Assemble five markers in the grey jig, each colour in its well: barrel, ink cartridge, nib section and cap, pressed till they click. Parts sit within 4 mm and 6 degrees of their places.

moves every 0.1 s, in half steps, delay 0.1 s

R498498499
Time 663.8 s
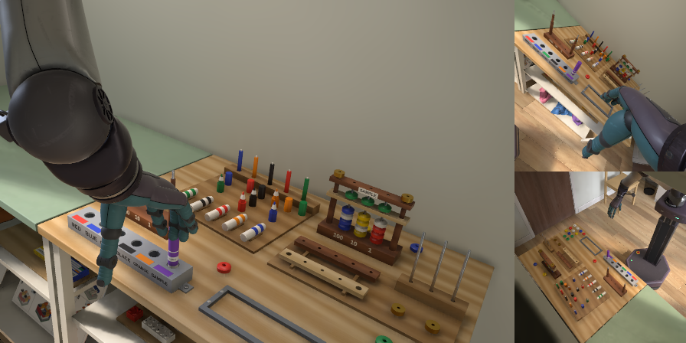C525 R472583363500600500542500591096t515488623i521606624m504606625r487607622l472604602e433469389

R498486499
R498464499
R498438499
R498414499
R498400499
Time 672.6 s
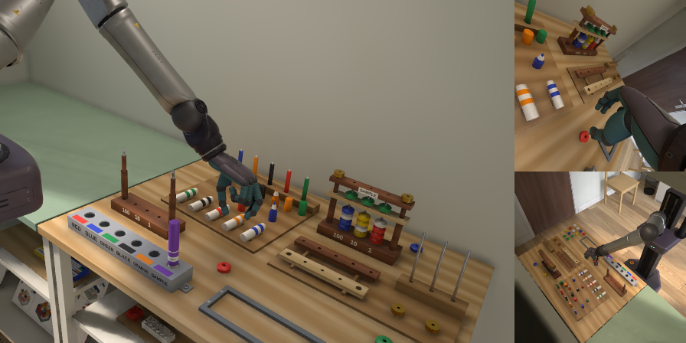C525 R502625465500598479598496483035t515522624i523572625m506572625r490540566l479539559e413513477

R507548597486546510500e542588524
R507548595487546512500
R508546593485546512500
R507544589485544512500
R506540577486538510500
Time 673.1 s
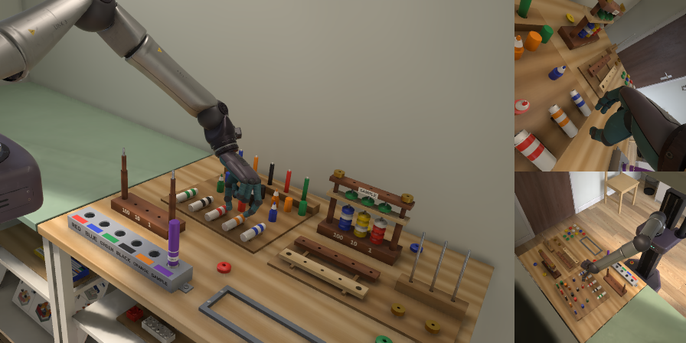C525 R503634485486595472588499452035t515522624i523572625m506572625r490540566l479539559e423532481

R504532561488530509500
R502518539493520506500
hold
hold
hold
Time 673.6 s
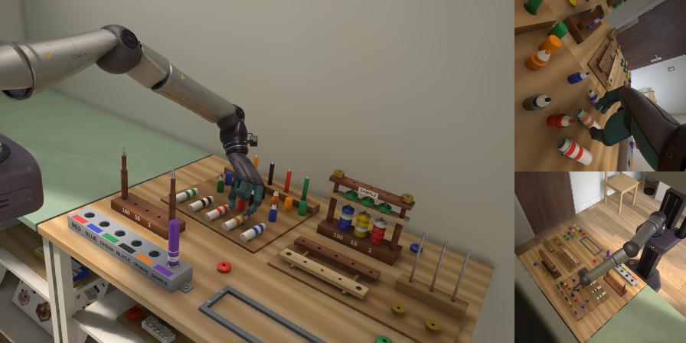C525 R504640495476592469579500438035t515522624i523572625m506572625r490540566l479539559e431546479

hold
R499500498
hold
hold
hold
R501498496
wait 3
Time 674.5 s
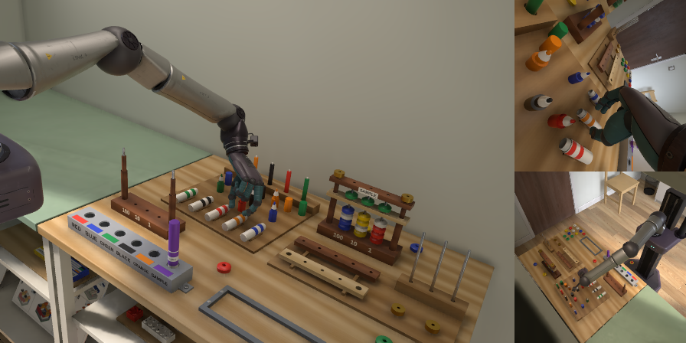C525 R504640495476592469579500438035t515522624i523572625m506572625r490540566l479539559e431546479

hold
R502514499
R506528500t500505500i500495500m500495500
R506544500
R504546499t500505500i500495500m500495500
R501534498t500504500i500495500m500495500
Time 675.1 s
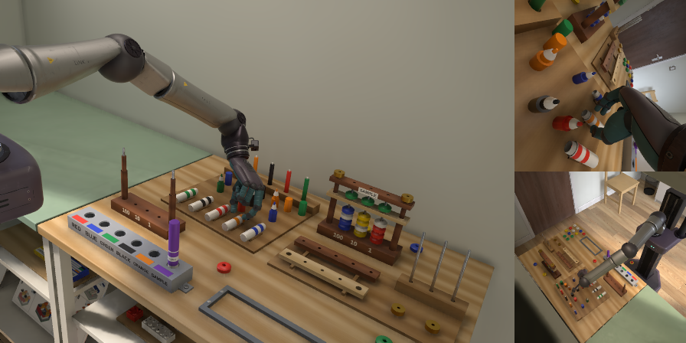C525 R505645495476592469579500438026t515527624i523567625m506567625r490540566l479539559e433551478

Rt500500499i500499500m500499500
R499504498t501510497i500495498m500495498r500500498
Rt502521494i499490497m499490496r500500497l500500498
Rt503530489i498484495m499485494r500500497l501500497
R499496496t503530488i498484495m499486494r500500497
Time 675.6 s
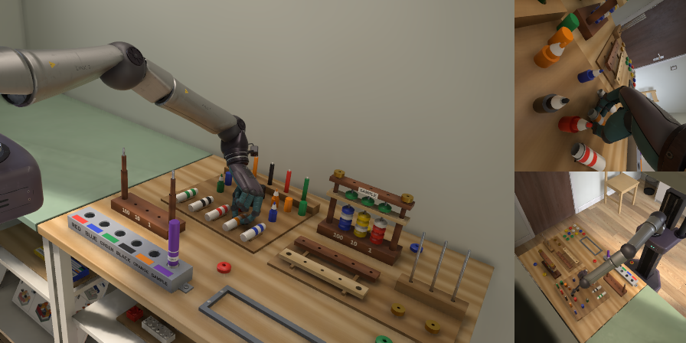C525 R505647495476592469579500438015t515533623i523563625m506562624r490540564l479539558e434553478

R493478489510498497500t504533484i497482493m499484492r500500497l501501497
R484458479519498493500t504534483i497482493r500500497
R472442466532498489500t504533484m500485493r500500497l500500498
R463438454540500485500t504531485r500500497l500500498
R459442447545500484500t503529487i499483494m500486494l500500498
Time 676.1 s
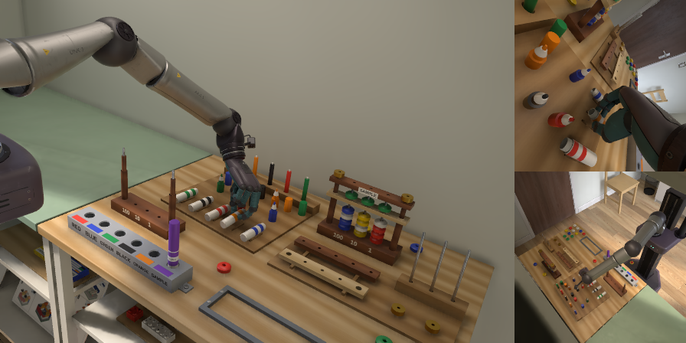C525 R502641492481596482579505439014t515534623i522563625m507562624r490540560l479539554e426535481

R456446445547502483500t503527488i499484494m499487494r500501498l500501498
R456450445547502483500t503525490i499485495m499488495r500501498
R458452445547504483500t503522491i498487495m499489495l500501499
R458454445545506484500t502521492i498488496m499490496r499501499l500501499
R458454443545506484500t502520492m499491496
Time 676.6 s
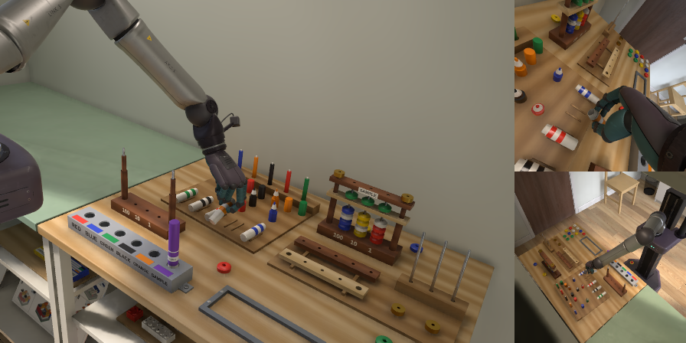C525 R494631483492599514579515441015t515533623i524563625m506563625r490541557l478541552e415511476

R456456445546508486500t502519493i498489496r500501499l500501499
R456456445546510486500t503520492i498488496r500502499
R456458445546512486500t503522491i498487495m500489495
R456458443545514484500t503524490
R454460442545516484500t503525490i498486495m500488495
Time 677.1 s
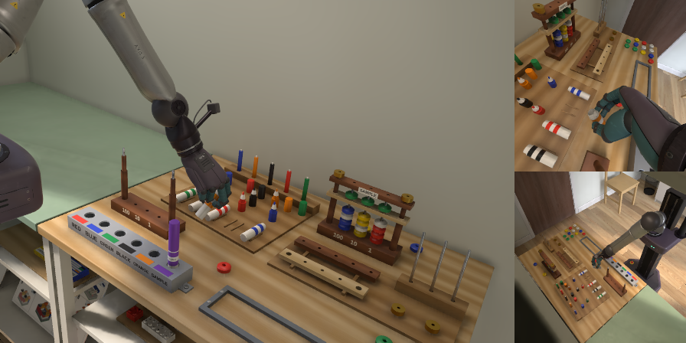C525 R486622474505590544578525442015t515533623i524563625m506562625r490543556l478542551e415494464

R452460443545518484500t503527489i498485495
R449460441543522484500t504527488m499487494
R447462442541524485500
R444464438538528486500t504526489i497486495m499488494
R440468437535530484500t503524490
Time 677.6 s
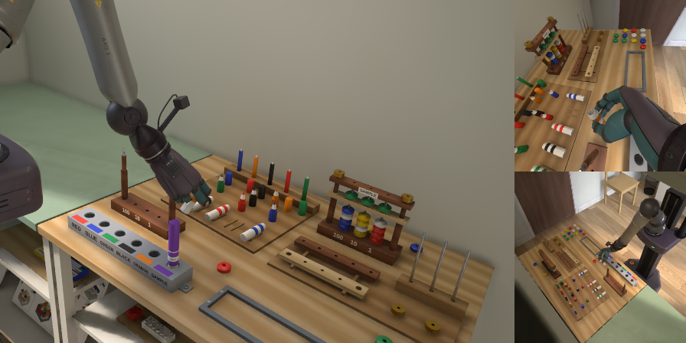C525 R476614463522572566572534439015t515533623i524563625m506562625r490543556l478542551e419485454

R437474436530536482500e482510519
R435482435524538481500m499489495e468528544
R435498436515542479500e454550568
R440512439509542479500e445568583
R449530449500544477500e435588592
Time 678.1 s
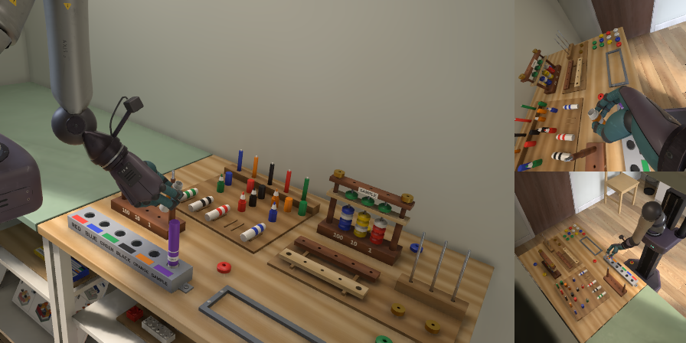C525 R465611451548557567559535427015t515533623i523563625m506562624r490543556l478542551e414491462

R458542459493542475500e431600591
R468552473487540474500
R476556481481540474500
R483558490477538475500
R488556493472536474500
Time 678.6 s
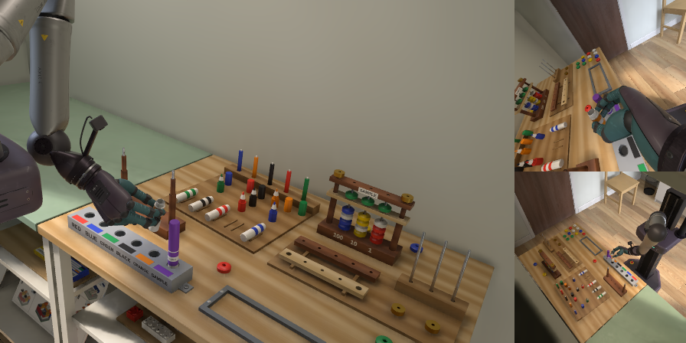C525 R459620446573551545542519411015t515533623i523563625m506562624r490543556l478542551e402510478

R491552496471532475500
R493546498471528477500
R495534497479520483500
hold
hold
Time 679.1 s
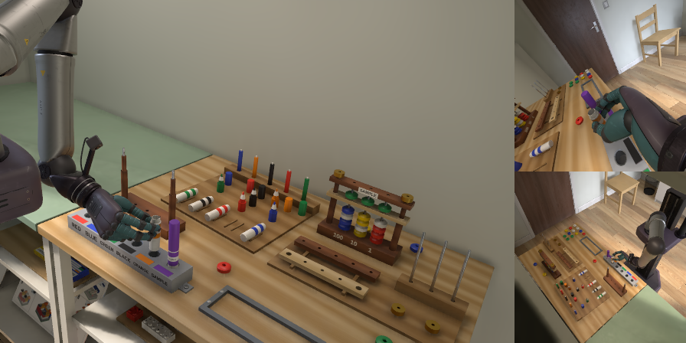C525 R458628445586545523527498404015t515533623i523563625m506562624r490543556l478542551e400525484

hold
hold
R500502500501500498500
R498508501
R498516501501500496500
R498522499
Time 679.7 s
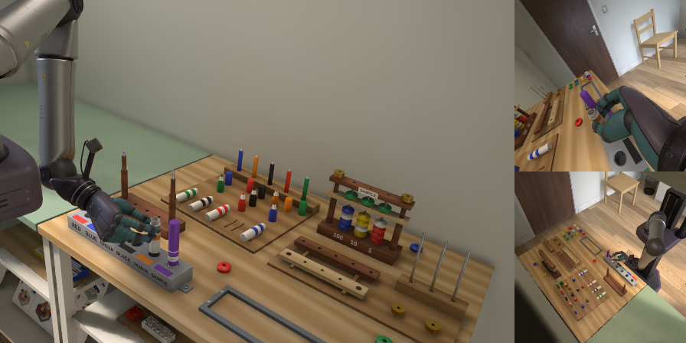C525 R458629445587544523526498404015t515533623i523563625m506562624r490543556l478542551e400527484

R499530498
R501536498
R501538498
R501534498
R499522498
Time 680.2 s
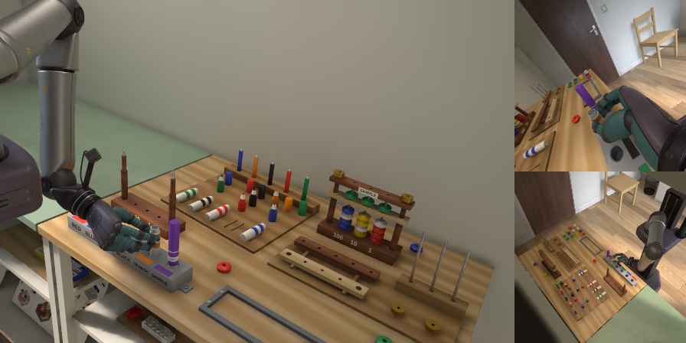C525 R458636445587543523526497404015t515533623i523563625m506562624r490543556l478542551e400535486

hold
hold
hold
R501500498t502519493i499489496m500492497
Rt501506498i500496499m500497499
Rt500499500i500501500m500501500
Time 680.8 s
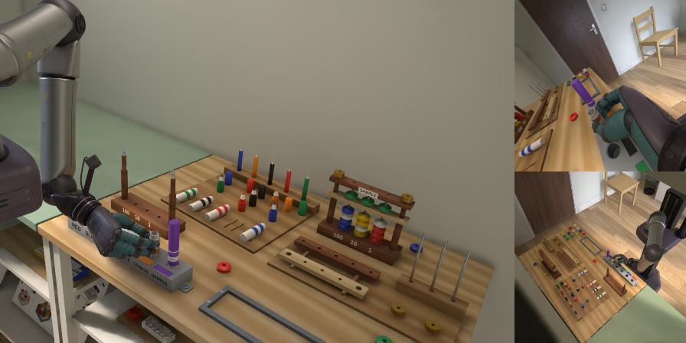C525 R458638445587543523526498404015t515533623i524563625m506563625r490543556l478542551e400536486

Rt500497500i499503500m500503500
Rt500497500i499504500m500504500
Ri500503500
Rt500497500i500501500r500499501l500499501
Rm500501500r500497503
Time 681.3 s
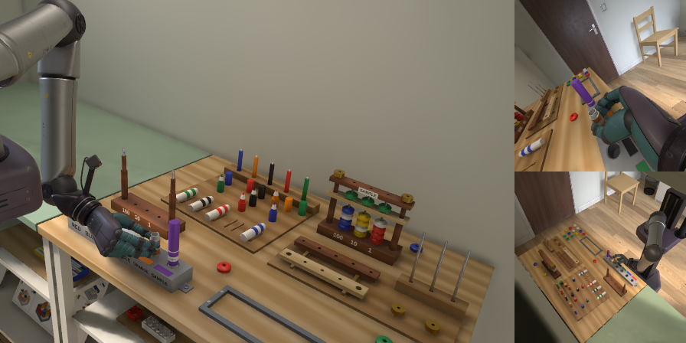C525 R458638445587543523526498404024t515528623i523568625m506567625r490542557l478541551e400536486

R499494498t500494501i500504500m500504500r500498506l501498505
R499470498t500494501m500505500l501499504
R500438500499500502500r500500503l501499506
R503410505491496515500r500500502
R508394514484492525500r500500502l500499504
R514390529478488535500r500500502l500500502
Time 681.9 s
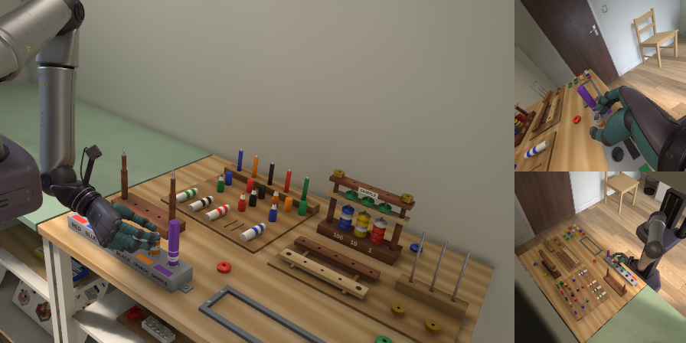C525 R458629446585547523527496404035t515522624i523572625m506572625r490540563l479539558e402521482

R521394546475486538500r500500502l500500501
R525404562473484540500r500500502
R528416575473484540500
R531428587473484540500
R535438594473484540500
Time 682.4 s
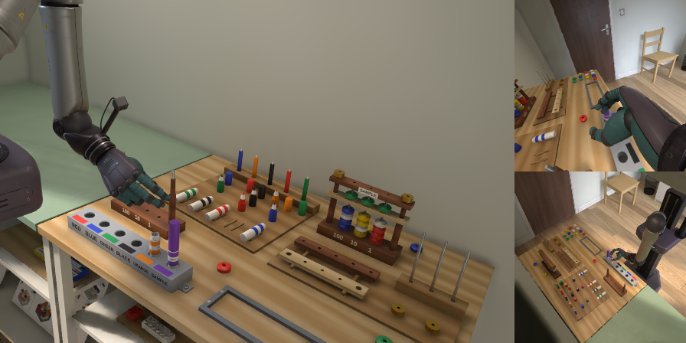C525 R462610457567571520538489408035t515522624i523572625m506572625r490540566l479539560e410490462

R537448600473484540500
R538460604473482540500
R539476608475482540500
R539492608474482542500
R539510608474484542500
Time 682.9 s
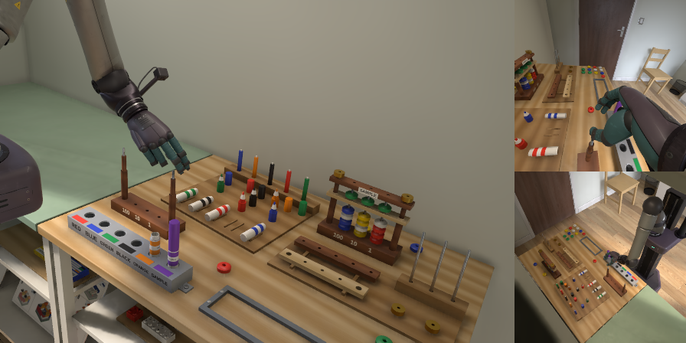C525 R468602477543589511551486415035t515522624i523572625m506572625r490540566l479539560e419485454

R536526604474484542500
R535544598475484540500e558574547
R535556592475484540500e557588551
R531570585475484540500
R531580577473484540500
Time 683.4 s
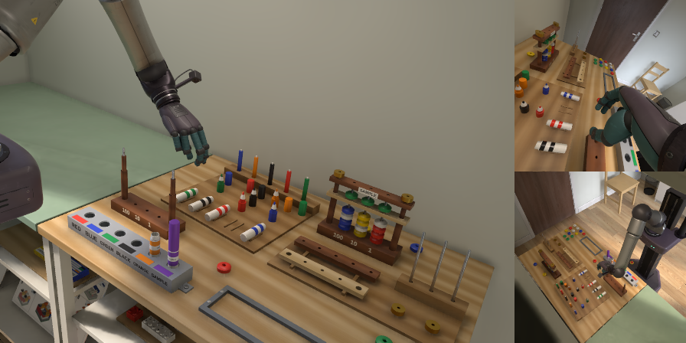C525 R474610497516599497563487424035t515522624i523572625m506572625r490540566l479539560e430499462

R527590569474482542500
R525596562476484542500
R521600554476484542500
R519600549477484539500
R517590539480486534500
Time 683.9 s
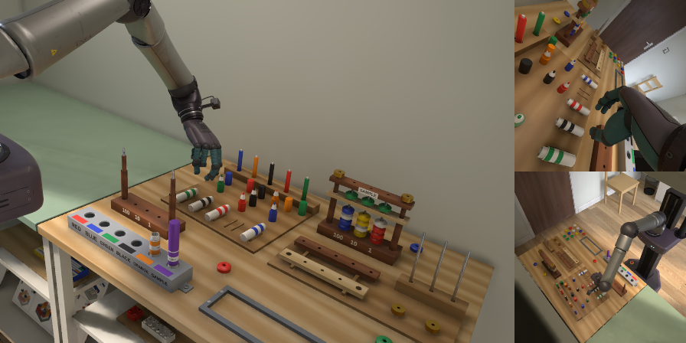C525 R478628510489597479574494433035t515522624i523572625m506572625r490540566l479539560e440528471

R514574527484488527500
R508546516490494517500
R503524505
hold
hold
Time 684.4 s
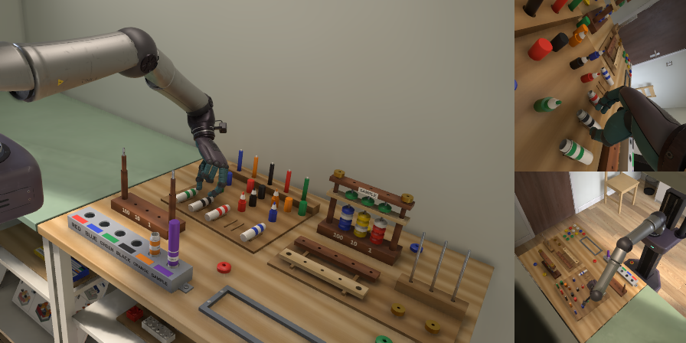C525 R480640514476592469578500438035t515522624i523572625m506572625r490540566l479539560e441546474

R499498498
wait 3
R501496498
hold
hold
R501512498500498500500
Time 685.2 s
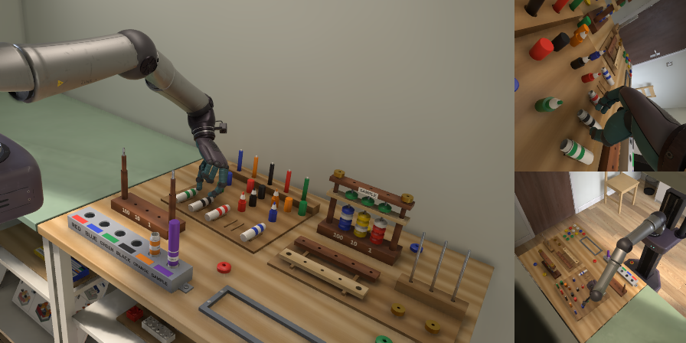C525 R480640514476592469578500438035t515522624i523572625m506572625r490540566l479539560e441546474

R501528496t500505500i501496500m500495500
R501542496m500491500
R501544498t500505500i500496500m500496500
R499534498t500504500i500496500m500496500
R499518498t500504500i500496500m500497500
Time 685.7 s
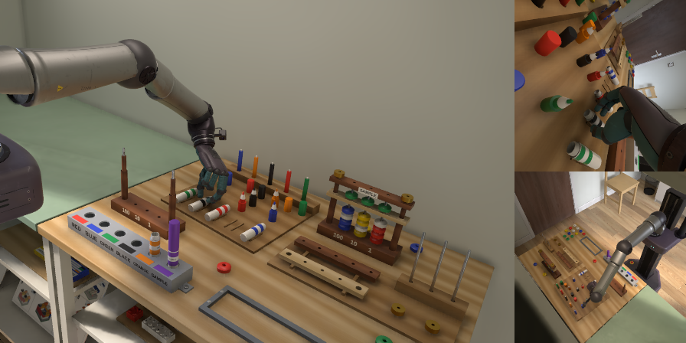C525 R480646514476592469579500438024t515527624i524567625m506566625r490540566l479539560e440552475

Rt500499500i500501500m500500501
Rt501508498i499496499m500496499r500500499l500500499
Rt502520493i499490497m500491496r500500497l501500497
R499494496t502519494
R498470494505502495500t501517494m499491496r500500497
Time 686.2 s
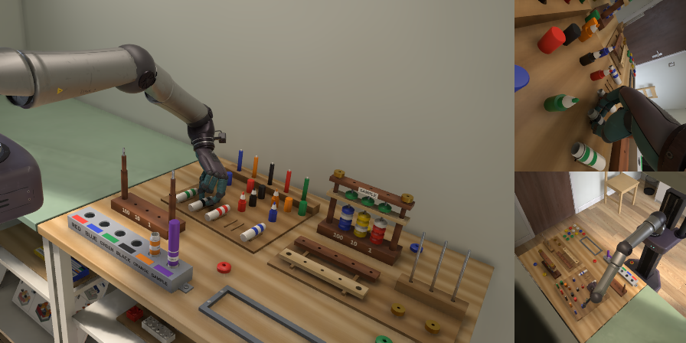C525 R480647514476592469579500438016t516532623i524564625m507563625r490540563l479539557e440553475

R495440491509506487500t502520493i498489497m499489496r500500497l501500498e501412498
R492406484517510477500t502524491i498487496m499488495l500500498
R485386473521512470500t503525490r500500497l500500498
R480378462524514465500t503527489i498486495m500487494r500500497l500500498
R475376453525514462500l500501498
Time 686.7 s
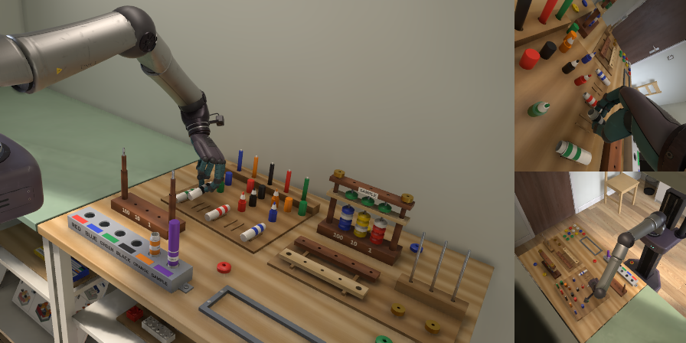C525 R479631512489597480575495434015t515533623i524563625m506562625r490540559l479539554e439527472

R471380446525516460500
R466384441525516460500r500501498l500501498e442356453
R462390434525516460500e433368450
R458394428525516462500
R455400423525516462500t503526490r499501499l500501499
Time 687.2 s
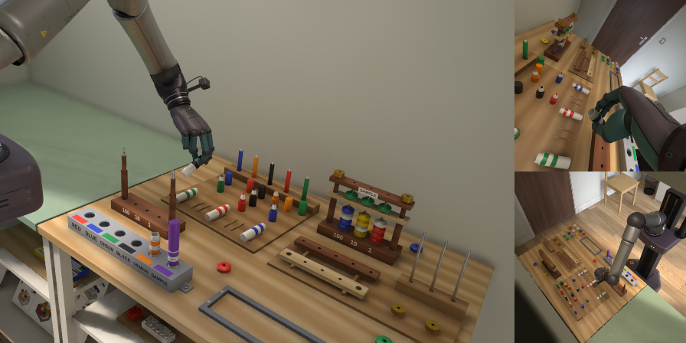C525 R473608502515599497565488425015t515533623i524563625m507562625r490541557l478541552e429498462

R453408415525516462500
R449420408525516462500
R446436398523516463500t503525490m498488495r500502499
R441460394525516462500
R437486388525516460500t503523491i498487496
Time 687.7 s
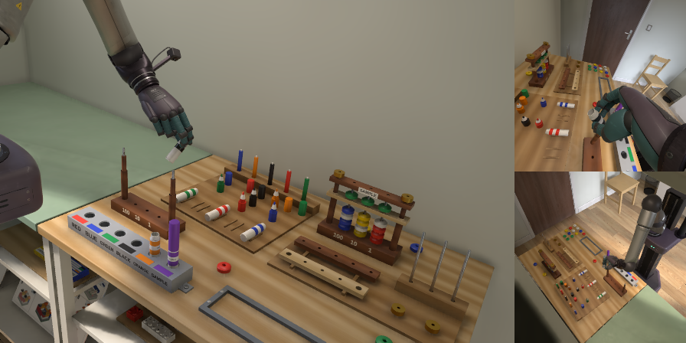C525 R464593484540591511553487416015t515533624i524563625m506562625r490543556l478542551e415480450

R440518390525516460500
R441546396525516460500
R448572406525516462500m500489496
R453590417525516462500t503522492i498488496m501490496
R460604428525516462500t503521492e446612622
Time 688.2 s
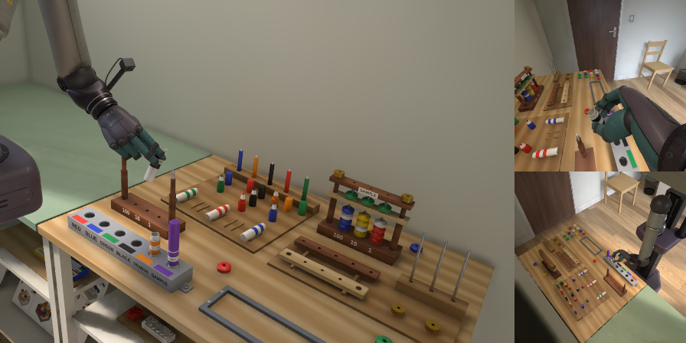C525 R453601465565574520541489409015t515533624i524563625m506562625r490543555l478542551e406484457

R464610435527516460500t503520493e439640628
R468614442527516462500i498489496m499491496e435658621
R472612449526514464500t502519493
R479596460521512470500
R486578471516510475500t502520493
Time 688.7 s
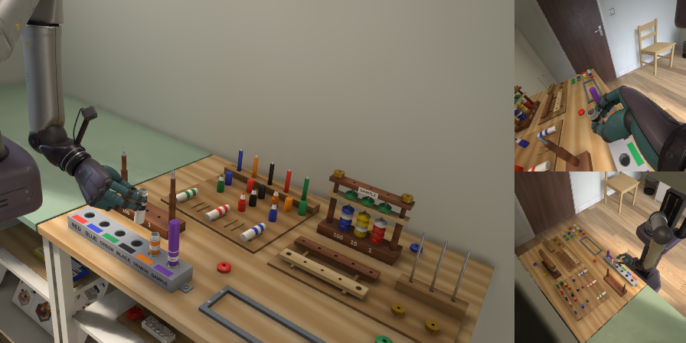C525 R447622455583551523529495404015t516532624i524563625m506562625r490543555l478542551e394514480

R491548482510506485500t503522492i498488496m500490495
Rm500489495
hold
hold
hold
hold
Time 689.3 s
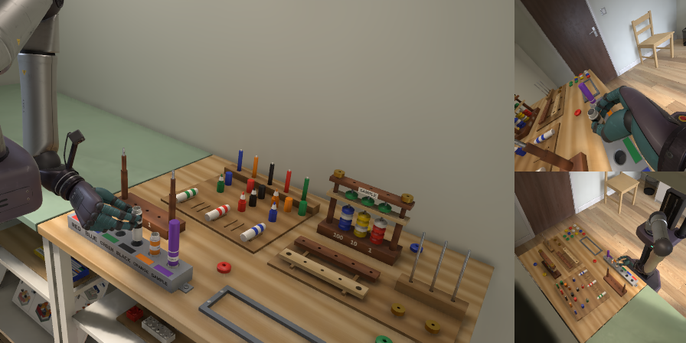C525 R446628453587544523526498404015t516532624i524563625m507562625r490543555l478542551e391523483

hold
hold
R501500498
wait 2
R501506498498500501500
R501510496496500501500
R501518496
R499524496496500501500
R499530498
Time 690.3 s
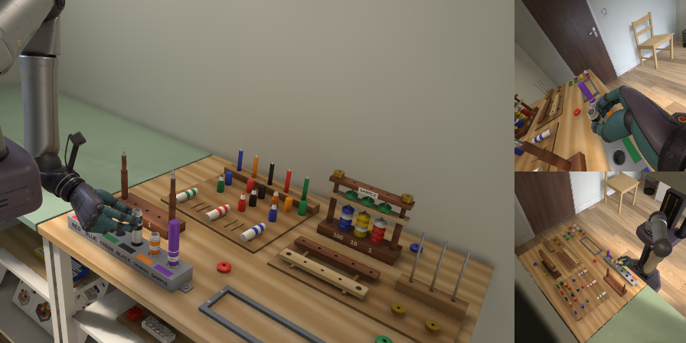C525 R447630453587545522526496404015t516532624i524563625m507562625r490543555l478542551e391526484

R499536498
R501536498
R501534496
R501522498
hold
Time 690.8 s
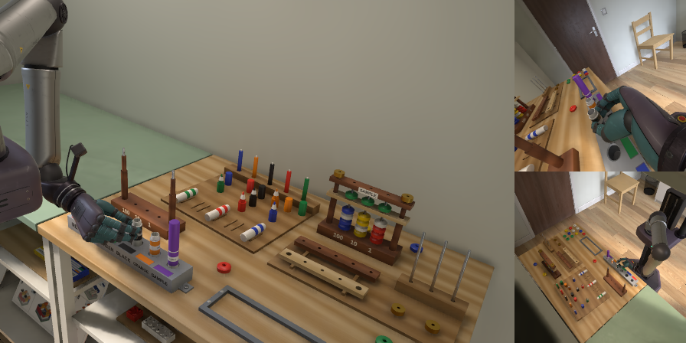C525 R447637453587545521526495404015t516532624i524563625m507562625r490543555l478542551e391533486

R499504498
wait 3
Rt501512496i499494498m499495498
Rt499500500i500499500m500499500
Rt500498500i500502500m500502500
Rt500496500i500504500m501504500
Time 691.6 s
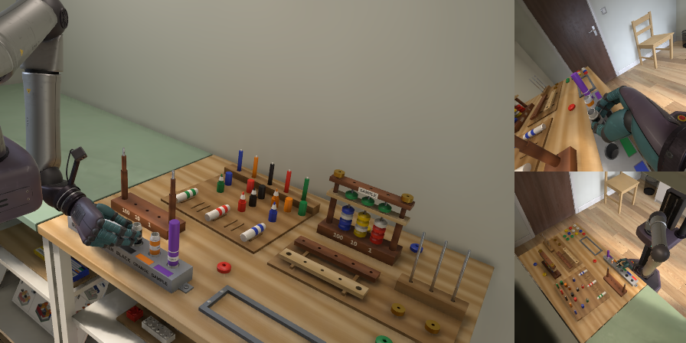C525 R446638453586545521526495404017t516531624i524564625m507562625r490543555l478542551e391534486

Ri500504500m500504500
Rm500503500
Rt500498500i500501500m500502500r500498504l500499504
Rt500498500m500502500r500499503l500499503
R501482498t500494500i500504500m500505500r500498507l501498506
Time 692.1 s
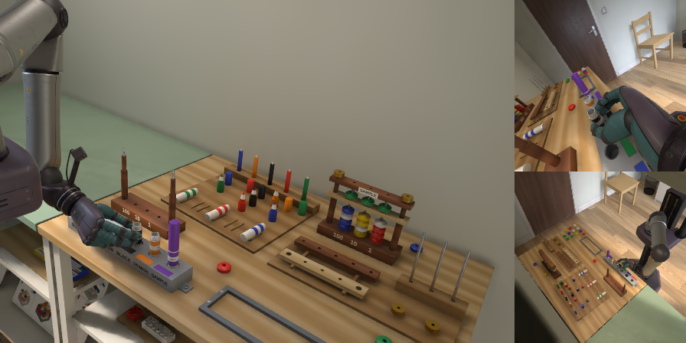C525 R446638453586545521526495404025t516527624i524568625m507567625r490542558l478541553e391534486

R501454498r500499504l500499503
R503422503498498507500l500500503
R505398509490494517500r500500502l500500502
R510390522481490530500m499500500r500500502
R517390539476486535500r500500502
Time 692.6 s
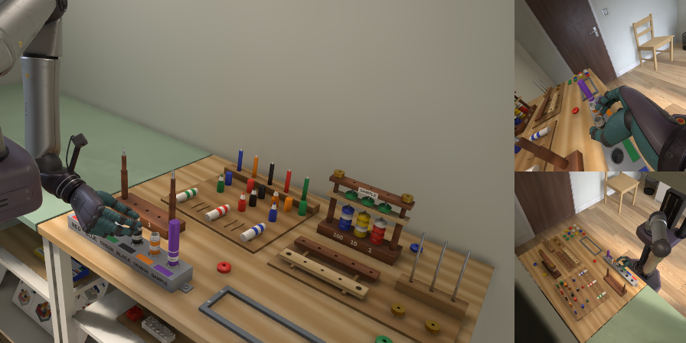C525 R447627454584550522528494404035t515522624i524572625m507572625r490541563l478540558e395516481

R521398556475486540500r500500502l501500501
R525408572475484540500
R530420583475484540500l501500501
R533432593475484540500
R537442600473484540500
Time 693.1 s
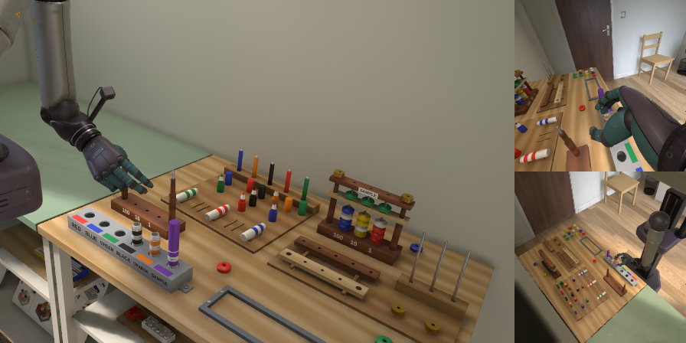C525 R450609466564574518540488409035t516522624i524572625m506572625r490541565l479539559e407489462

R536454604473484540500
R539468608473484540500
R538482610475484540500t499500501
R538500612475484540500
R538516610475484540500
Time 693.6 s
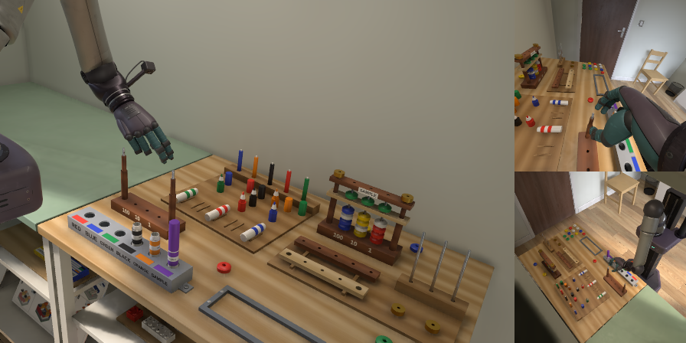C525 R457602488540591509553485416035t515522624i524572625m506572625r490541566l479539559e417488458

R536534604476484542500e553572544
R535550598476484542500e553588552
R532564591476484542500
R531576585475484540500
R528586575475484540500
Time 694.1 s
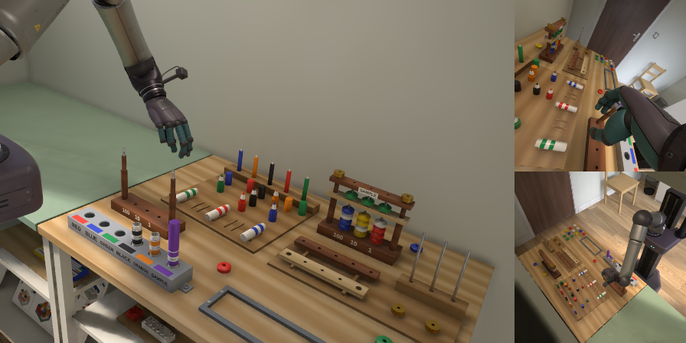C525 R463611508513599495565488425035t515522625i524572625m506572625r490541566l479539559e428505467

R526594568475484540500
R524598560476484542500
R523602554476484542500
R518596545479486537500
R514584536484488531500
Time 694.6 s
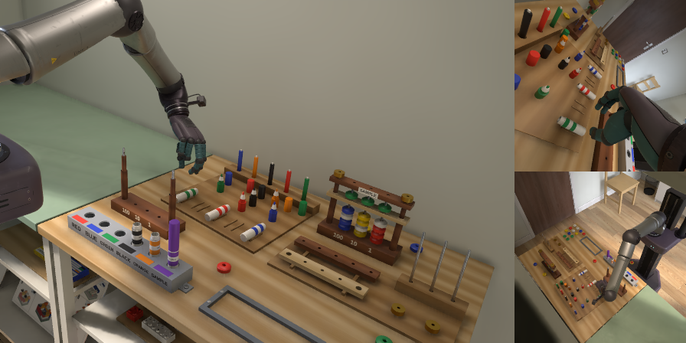C525 R467630521486596477575495434035t515522625i524572625m506572625r490541566l479539559e434536477

R510560522489492522500
R505534511
R502514501497498505500
hold
hold
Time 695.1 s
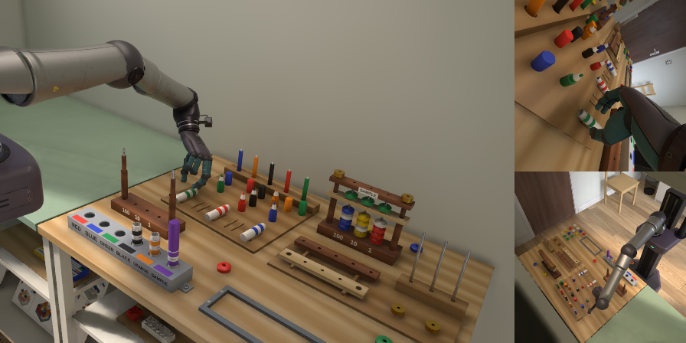C525 R468640524475592469578500438035t515522625i524572625m506572625r490541566l479539559e432554479

hold
R501512496502498499500
R501526496t500506500i500496500m500495500
R500542494
R501544496t500506500i500496500m500495500
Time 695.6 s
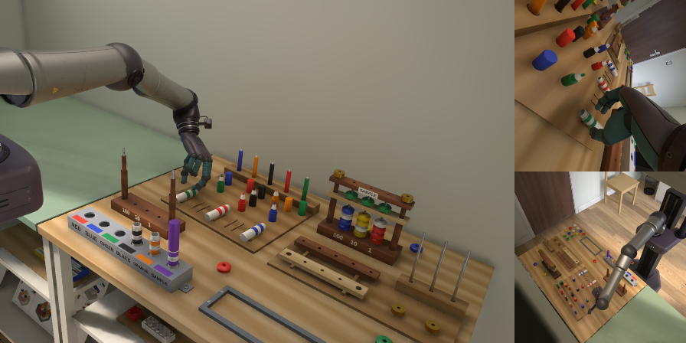C525 R468642524476592469579500438030t515524625i524570625m506569625r490541566l479539559e432556479

R501532496t500505500i500496500m500495500
R499518496i500496500
Ri500496500
Rt501511497i499496499m500496498
Rt503525490i498489496m500489495r500500497l500500498
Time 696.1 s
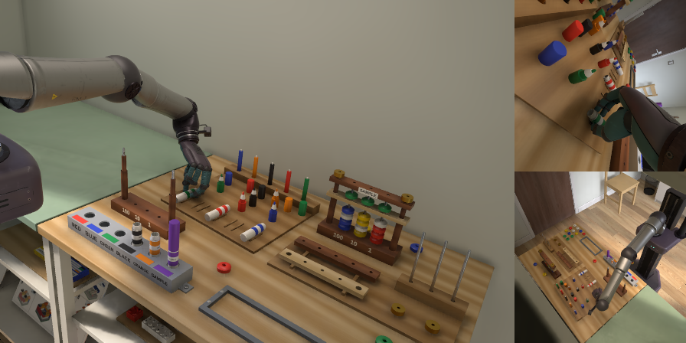C525 R468647524476592469579500438020t515530625i524565625m506564625r490541566l479539559e431561479

R497498497502500499500t505536483i498482494m499483492
R494482487504502493500t504533484i498484494r500500497l501500497
R489462476507506486500t504533484i498482494m499482492r500500497e516396500
R479444460510510477500t503530487i498484495m500484493l501500498
R471436444516514469500t502522491i499487496m501488495r500500497l500500498
